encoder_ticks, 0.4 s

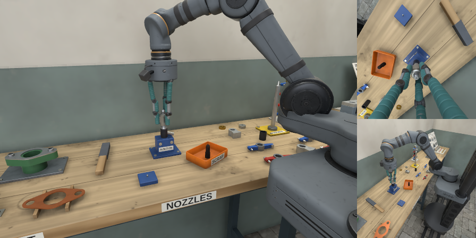R joints -8 -37 29 80 -24 83 27, 500 306 124, 0 0 -100, 10 99 0, 26. Torso joints 654. Base. Camera -161 481 354, 90 -31 -32, -33 -94 -2
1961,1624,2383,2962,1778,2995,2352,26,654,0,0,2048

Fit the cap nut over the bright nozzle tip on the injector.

1944,1646,2378,2976,1782,2984,2921,16,654,0,0,2048
